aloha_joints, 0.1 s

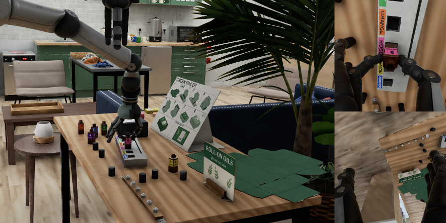R joints 135 -5 -110 84 -72 47 88, 478 86 498, 0 0 -100, 0 100 0, 126, tips 0 -75 145, 23 74 147, 0 74 147, -23 74 147. L joints 80 52 -119 51 -59 10 -79, 536 596 83, -3 12 -99, 100 10 -2, 21, tips 0 21 144, 23 -79 145, 0 -18 146, -23 -79 145. Torso joints 850. Base. Camera 458 -1026 566, 14 96 -22, 99 -14 3
[1.404, 0.905, -2.082, 0.891, -1.028, 0.182, -1.382, 0.16, 0.000, 0.021, 0.144, 0.023, -0.079, 0.145, 0.000, -0.018, 0.146, -0.023, -0.079, 0.145, 2.360, -0.082, -1.918, 1.457, -1.251, 0.826, 1.535, 1.00, 0.000, -0.075, 0.145, 0.023, 0.074, 0.147, 0.000, 0.074, 0.147, -0.023, 0.074, 0.147, 0.850, 0.000, 0.000, 0.000]

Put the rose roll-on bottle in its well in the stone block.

[1.393, 0.900, -2.080, 0.872, -1.020, 0.203, -1.391, 0.05, 0.000, 0.008, 0.140, 0.023, -0.079, 0.145, 0.000, 0.001, 0.139, -0.023, -0.079, 0.145, 2.361, -0.082, -1.918, 1.458, -1.251, 0.826, 1.535, 1.00, 0.000, -0.075, 0.145, 0.023, 0.074, 0.147, 0.000, 0.074, 0.147, -0.023, 0.074, 0.147, 0.850, 0.000, 0.000, 0.000]
